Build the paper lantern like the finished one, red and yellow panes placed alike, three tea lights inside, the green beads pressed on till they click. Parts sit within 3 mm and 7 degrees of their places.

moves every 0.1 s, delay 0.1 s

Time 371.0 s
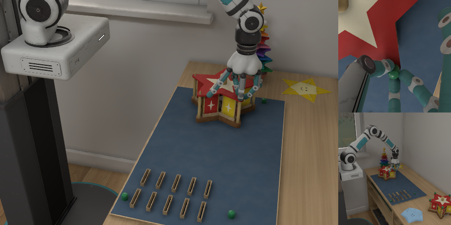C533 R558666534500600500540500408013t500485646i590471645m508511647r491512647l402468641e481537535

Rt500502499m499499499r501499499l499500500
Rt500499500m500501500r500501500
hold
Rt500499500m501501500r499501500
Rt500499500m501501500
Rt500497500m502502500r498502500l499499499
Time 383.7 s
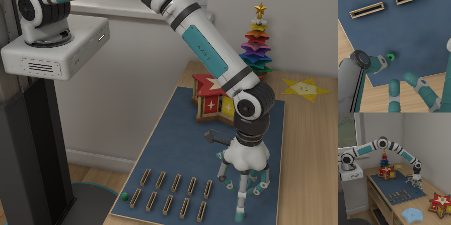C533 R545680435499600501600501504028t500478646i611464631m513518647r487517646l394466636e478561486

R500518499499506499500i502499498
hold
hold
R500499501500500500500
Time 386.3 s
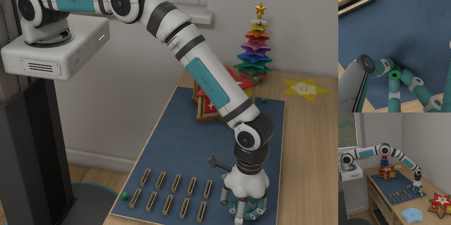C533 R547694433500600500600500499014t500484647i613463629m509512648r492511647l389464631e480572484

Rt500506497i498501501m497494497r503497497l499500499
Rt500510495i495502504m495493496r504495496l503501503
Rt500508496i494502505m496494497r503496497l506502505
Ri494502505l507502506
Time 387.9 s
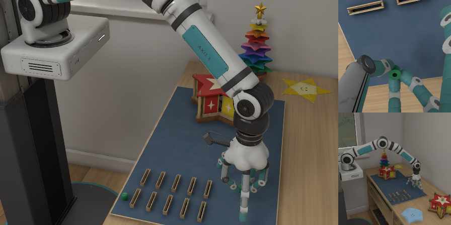C533 R545673442500600500597500523012t500485647i591470644m508512647r492510646l399467639e475549492

R491475547501482501500
R490481550501482501500
R490485551500483500500t500509495m495491495r504494496
R489489552500483500500
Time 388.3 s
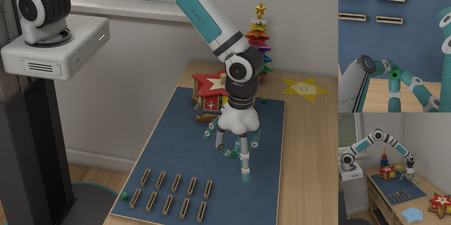C533 R541663463500600500588500548012t500485647i590471645m508512647r492510646l401468640e471535504

R489492552501483500500
R490495552501483501500r503494497
R490496552500483501500t500508496i499500500m496492496r502495498
R490497553500482500500t500507496m497493496r502497498
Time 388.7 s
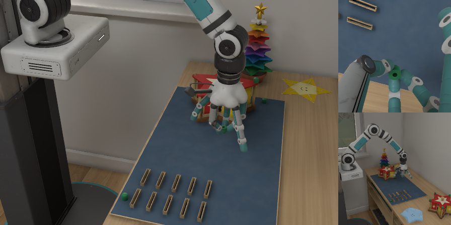C533 R537660485500600500573500568012t500485647i590471645m508511647r492510646l401468641e468527515

R489498553501482500500i501500500
R489499552501483500500i501500500r503496497
R489499552501483500500t500508496
R489499552501483500500i499500500
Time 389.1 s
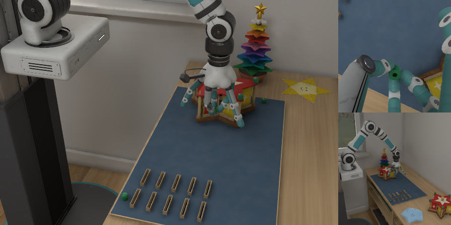C533 R533660508500600499553500585012t500485647i590471645m508511647r492510646l401468641e464522525

R490499552501483500500
R490499552500483500500m496492496
R489500550500483500500
R491499542501485500500
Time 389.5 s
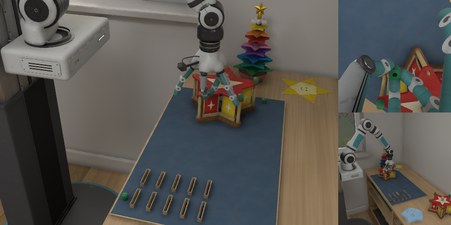C533 R529660531500600499529501596012t500485647i589471645m508511647r492510646l401468641e462519535

R493499532501489500500t500509495r503495497
R495499517501494500500m496492495
R498499505
R499499500
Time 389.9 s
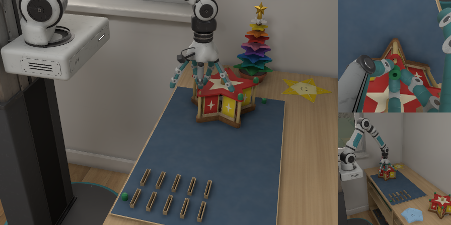C533 R526660543500600500515500599012t500485646i589471645m508511647r492510646l401468641e461519539

hold
R499500499
R498504498
R498509498
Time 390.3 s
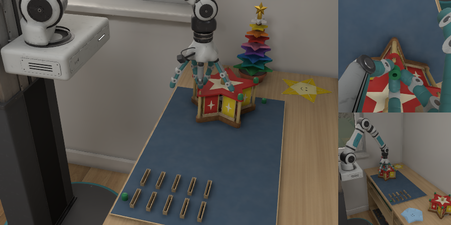C533 R527660542500600500516500599012t500485646i589471645m508511647r492510646l401468641e462519539

R498510498
R499508499
R499506499
R498506499t500509495
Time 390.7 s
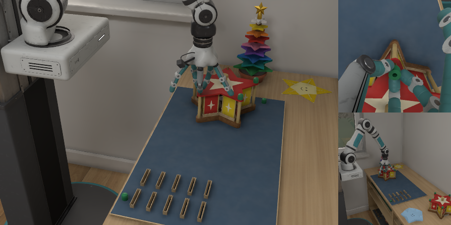C533 R526664542500600500516500599011t500485646i589471645m508511647r492510646l401468641e464521539

R498507499m496492496
R498507499
R498507500m496491496
hold
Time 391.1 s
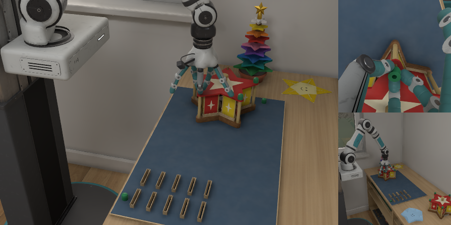C533 R527665542501600500516500599011t500485646i589471645m509511647r492510646l401468641e465521539

hold
Rt500502499m496497497r503498498l499500500
Rt500499501m497500499r502500500
Rt500498501i501500500m498502500l499500499
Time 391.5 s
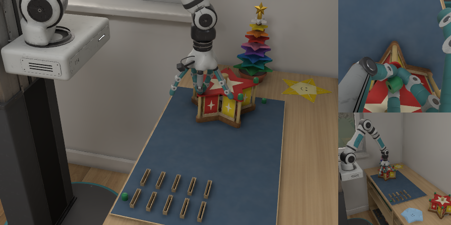C533 R526667542500600500516500599000t500493642i589471645m506504644r495506644l401468641e465522539

R499499498m499501500l500500499
R499499498t500500501l502501501
Rt500499501i501500500m500501500l504501502
Rt500498502i504499498m500501501r500501501
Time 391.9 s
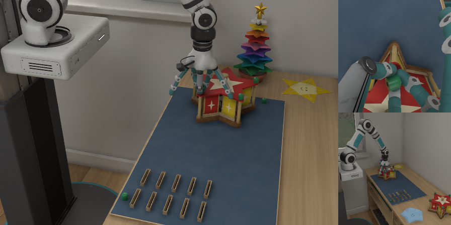C533 R526666542500600500516500599001t500491644i590471645m505506644r495507644l402468641e465522539

Rt500499501i506498497l502500501
Ri506498497l499500499
Rt500499500i505498497l497499498
Rt500496501i509497494m502504501r498503500l492498495
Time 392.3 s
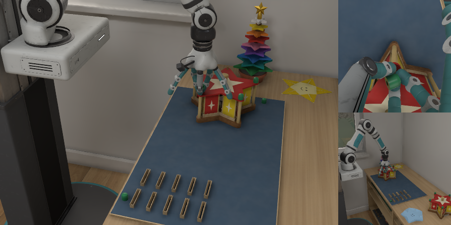C533 R526666542500600500516500599003t500490645i596469642m506507645r494508646l404469642e465522539

Rt500492502i512496492m505508501r495507501l488496491
Rt500491502i512496491m506509501r495508501l488496491
Ri510496491l490497492
hold
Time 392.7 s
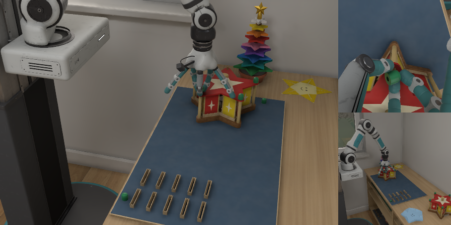C533 R526666542500600500516500599019t500482647i608465634m510514646r490514646l392465633e465522539

Rl496499497
Rm500501500
hold
Ri501500500
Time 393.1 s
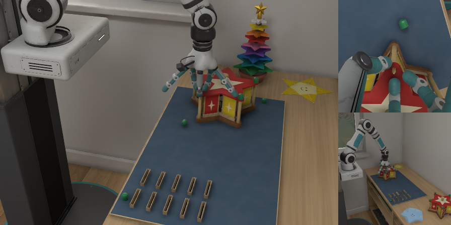C533 R526666542500600500516500599024t500480647i612463629m512516646r488516647l387463629e465522539

hold
hold
hold
hold
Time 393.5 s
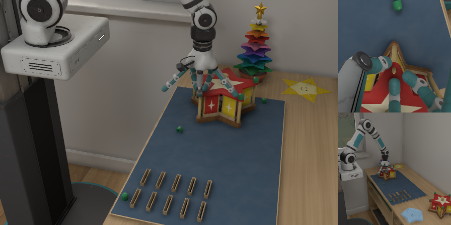C533 R526666542500600500516500599024t500480647i613463629m512517646r488516647l387463629e465522539

hold
hold
R499489499
R497481497t500499500m501501500r499501500
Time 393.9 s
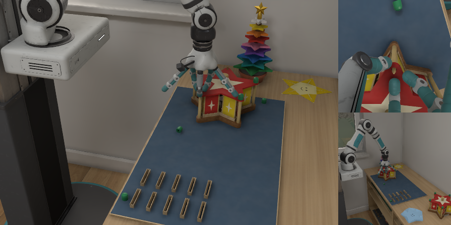C533 R526665542500600500516500599024t500480647i613463629m512517646r488516647l387463629e464521539

R492480488t500495500m503504500r497504500
R485486477t500492500m505506500r495507500
R479495467500501500500t500489500m506508500r494509500
R476504462t500491500m506507501r495508500
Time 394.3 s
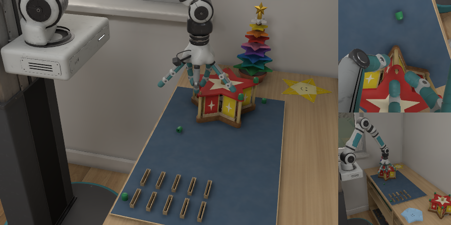C533 R521659533500600500516500599038t500472647i613463629m516521646r484522647l387463629e458516535

R477517463500501500500
R480529469m502503500
R486539478499501501500r499501500
R491542486499502500500
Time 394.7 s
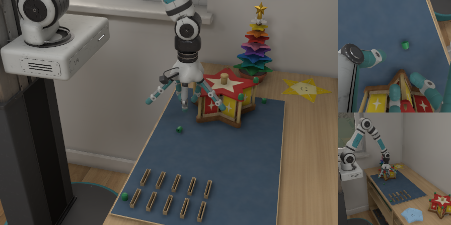C533 R513671520500600500517500598049t500467647i613463629m519526647r481527647l387463629e462520528

R494537493
R497527497
R498514499
hold
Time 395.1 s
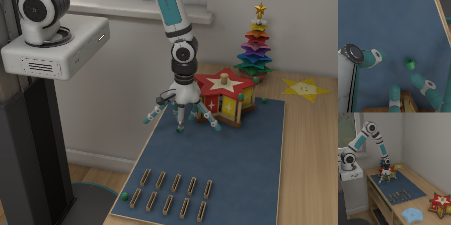C533 R512683518500600500519500598050t500467647i613463629m519527647r481527647l387463629e471527525

hold
hold
R500504499
R501509499
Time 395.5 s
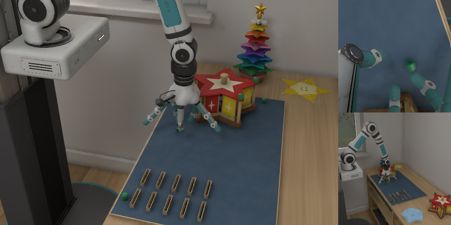C533 R512684518500600500519500598050t500467647i613463629m519527647r481527647l387463629e472528525

R500513500
R499512500
R498510500
R499506499
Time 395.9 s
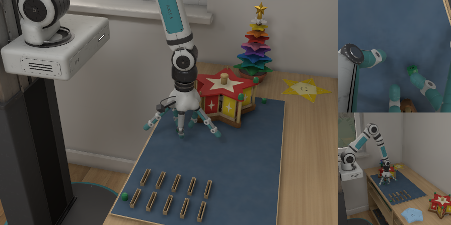C533 R512689518500600500519500598050t500467647i613463629m519527647r481527647l387463629e475532525

R499504499
R499502499
R498502497
R497502494m501501501
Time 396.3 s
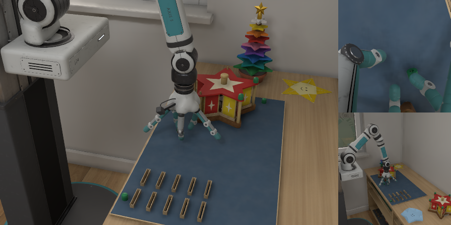C533 R512690518500600500519500598049t500467647i613463629m518526645r481527647l387463629e476532524

R496502492m502501502
R495502493
R495503494m504503503
R495503494
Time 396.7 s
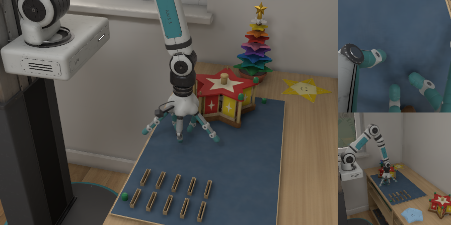C533 R510691515500600500519500598049t500467647i613463629m520524646r481527647l387463629e476533522

R496504494m502504502
R496504494m500501500
R495503492m499500499
R494501490
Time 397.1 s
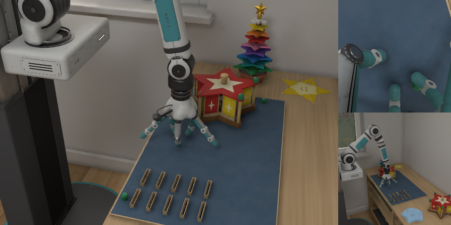C533 R509693513500600500519500598051t500467647i613463629m521527648r481527647l387463629e477534520

R495500492
hold
hold
hold
hold
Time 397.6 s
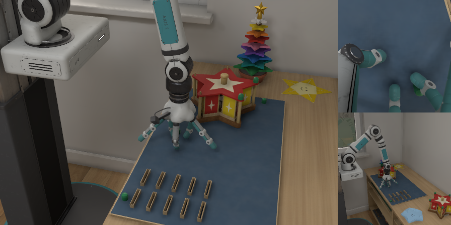C533 R508693511500600500519500598050t500467647i613463629m520527647r481527647l387463629e476534519

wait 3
R499488500
R499477502
R499476513500499500500
R499483524500498500500t500503500m498498500r501498500
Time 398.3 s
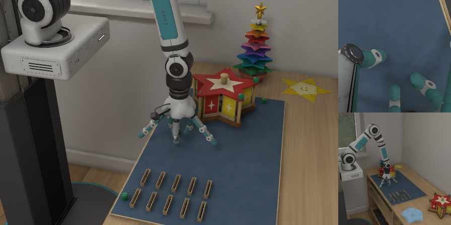C533 R508688512500600500519500598050t500467647i613463629m520527647r481527647l387463629e472529522

R499492530500498500500t500506500m496495500r503495500
R498498528500498500500t500509500m494493500r505493500
R498501517t500506500m497495500r503495500
R499500506t500506500m496495500r504495500
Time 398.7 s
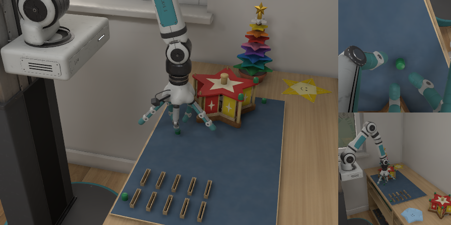C533 R508685524500600499516501599038t500474647i613463629m516522647r484522647l387463629e471527529

R499499500501500500500t500503499m498497499r502498499
R499499499t500506498i498501502m496495498r503495498l502501502
Rt500501499i500501500m499499499r501499499l501500500
R499500499t500500501m500499500r501499500
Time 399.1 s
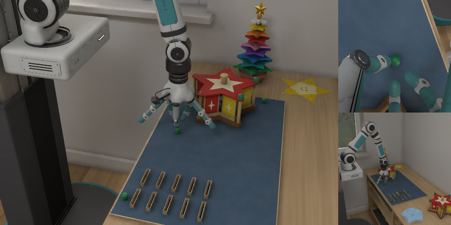C533 R508685524500600500516500599027t500479646i612463630m513518646r487518646l388464630e471527529

R499505500i501500499l499499499
R498510501t500499501r500500501
R498514501
R499515500
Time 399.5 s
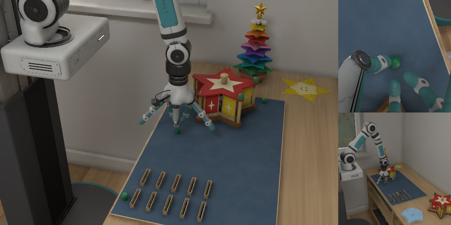C533 R507688525500600500516500599028t500478647i613464629m513518646r487518646l387463629e474530529

R499513499
R499509499
R499505500
R499502500
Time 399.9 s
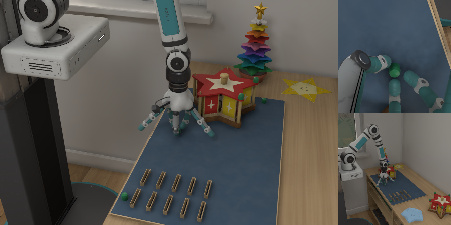C533 R507693525500600500516500599028t500478647i613464629m513518646r487518647l387463629e477533528

R499501499
R499500499
hold
Rt500503500m499499500r501498500
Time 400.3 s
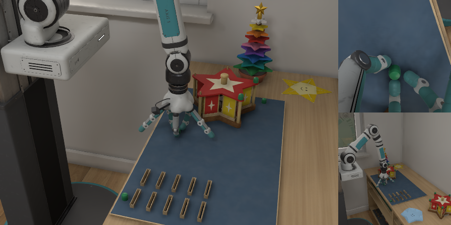C533 R508694525500600500516500599028t500478647i613464629m513518646r487518647l387463629e478534528

Rt500506500m497497500r503496500
Rr503496500
Rt500506500m497496500r503495500
Rt500506500m497496500r503495500
Rt500506500m497496500r503495500
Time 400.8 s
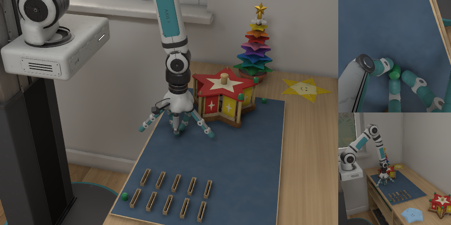C533 R508694525500600500516500599017t500484647i613464629m510514647r490514647l387463629e478534528

Rt500501499m498498500r501499499
Rt500504497i499500501m498497498r503497497
Rt500508495i495501504m497495496r505494495l503501503
Rt500510494i494502505m496493495r506493495l507503506
